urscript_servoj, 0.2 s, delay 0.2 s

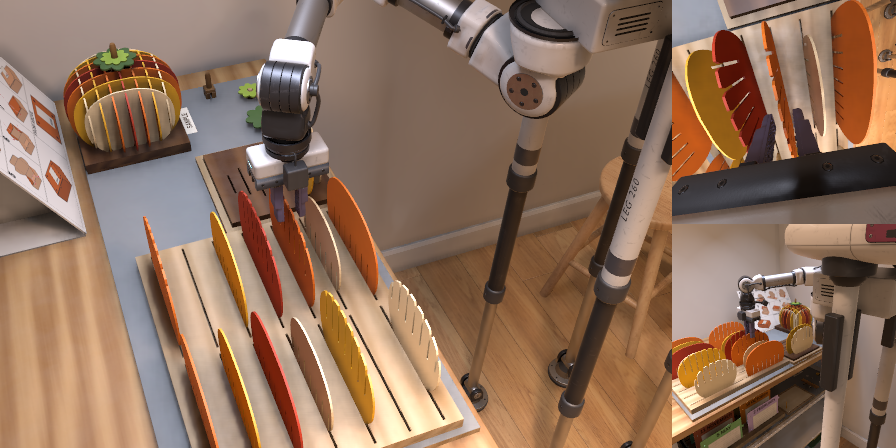R joints 59 107 -86 118 -73 85 -32, 663 15 166, 0 0 -100, -100 -2 0, 23. Torso joints 681. Base. Camera 926 901 1016, -26 -68 -69, -94 35 1
servoj([1.0277, 1.8666, -1.5046, 2.0607, -1.2824, 1.4875, -0.5591])
rq_move(201)
set_torso([0.681])
set_base([0.000, 0.000, 0.0000])

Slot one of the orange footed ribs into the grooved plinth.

rq_move(255)
set_base([0.000, 0.000, -0.0001])
